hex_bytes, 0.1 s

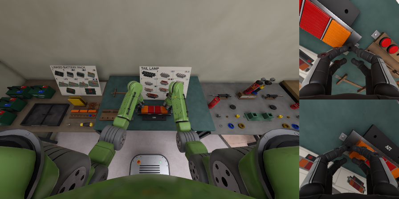R 158 749 420, -3 100 5, -81 0 -59, 11, tips 19 -13 146, 18 14 146, -18 14 147, -18 -14 146. L -97 748 423, -2 100 5, -83 1 -56, 8, tips 18 14 147, 18 -11 146, -18 -13 146, -18 13 147. Base. Head 0 57. Camera 816, 0 84 55, 100 0 0

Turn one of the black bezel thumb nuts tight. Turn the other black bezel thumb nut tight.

8007CD80281E7F6AE2DCC8008008008008008008008008008008008008007C980682F7FAADFD458008008008007EF804800800800800800800800800800800800
